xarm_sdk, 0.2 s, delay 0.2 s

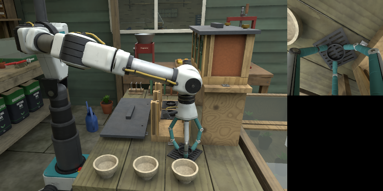R 694 -385 17, 3 -2 -100, 6 100 -2, 50, tips 0 -31 199, 28 16 199, -27 15 199. Base. Camera 607 -1057 500, -10 93 -36, 100 9 -2
arm.set_servo_cartesian([694.4, -385.5, 17.2, -178.9, 1.8, 176.7])
arm.set_gripper_position(245)
arm.move_thumb(0.0, -30.6, 198.7)
arm.move_index(28.5, 16.3, 198.7)
arm.move_middle(-27.3, 15.4, 198.9)
base.move(0.0, 0.0, 0.0)

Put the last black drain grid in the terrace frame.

arm.set_servo_cartesian([695.1, -385.2, 52.0, -178.9, 1.8, 176.7])
arm.set_gripper_position(172)
arm.move_thumb(0.0, -16.4, 195.7)
arm.move_index(9.1, 5.8, 193.7)
arm.move_middle(-7.7, 4.6, 193.3)
